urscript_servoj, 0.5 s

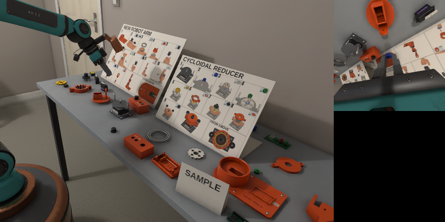R joints 15 -14 123 -23 45 46, 563 -194 148, 37 -38 -85, 74 67 2, 17. Camera -304 -900 508, 81 36 -45, 43 -90 5
servoj([0.2559, -0.2443, 2.1523, -0.3942, 0.7853, 0.7984])
rq_move(216)

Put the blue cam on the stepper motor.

servoj([0.3903, -0.1789, 2.1291, -0.5551, 1.0126, 1.3700])
rq_move(255)
